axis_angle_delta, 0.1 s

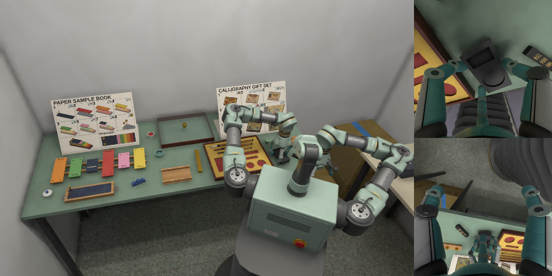R 372 -82 109, 0 0 -100, -32 95 0, 142, tips 0 -82 147, 71 41 147, -71 41 147. L 507 98 33, 0 0 -100, 69 -72 0, 66, tips 0 46 146, 32 -21 145, -32 -21 145. Base. Camera -673 73 1159, 69 26 -67, 37 -93 1

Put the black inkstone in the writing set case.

right position: 0.0 0.0 0.0; rotation: -0.79 -0.61 0.03 0.1
left position: -1.6 2.6 4.5; rotation: 0.02 0.06 -1.00 1.0; gripper: 5.0; thumb: 0.0 -1.6 -0.2; index: -0.6 1.0 -0.1; middle: 0.6 1.0 -0.1
base: 0.0 0.0 0.0
